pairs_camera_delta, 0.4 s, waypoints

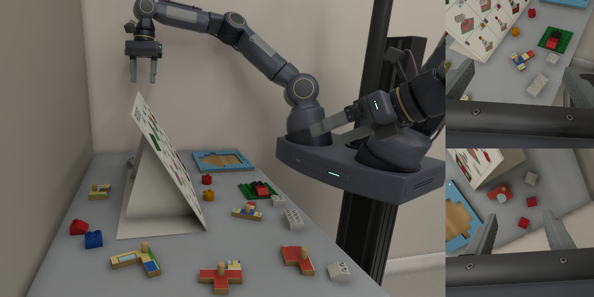R -266 -231 1020, -6 99 14, -98 -8 16, 56. L 216 -29 595, -65 33 68, 74 8 67, 110. Base. Camera 367, 4 -96 -28

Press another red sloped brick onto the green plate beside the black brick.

R: position x=-14 y=+1 z=+8 rotation rx=+0.0 ry=+0.2 rz=+0.3 | L: position x=+0 y=+0 z=+0 rotation rx=+0.0 ry=+0.0 rz=+0.1 | base forward=+0 left=+0 turn_left=+0.0
